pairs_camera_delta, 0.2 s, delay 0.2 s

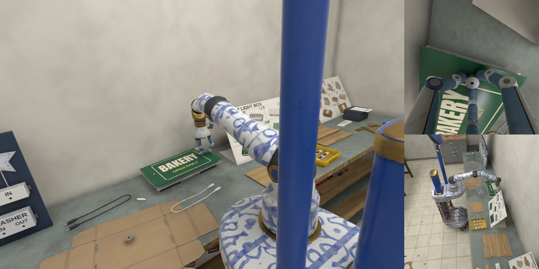R 7 91 1202, 10 92 38, 38 31 -87, 25, tips 0 -20 147, 21 7 147, -15 12 146. Base. Camera 594, -10 -93 -36

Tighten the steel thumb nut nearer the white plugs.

position x=-8 y=-26 z=-13 rotation rx=-0.9 ry=-7.9 rz=-3.1 grip=+14 thumb thumb_x=+0 thumb_y=-7 thumb_z=+0 index index_x=+4 index_y=+6 index_z=+0 middle middle_x=-7 middle_y=+2 middle_z=+1 | base forward=+0 left=+0 turn_left=+0.0
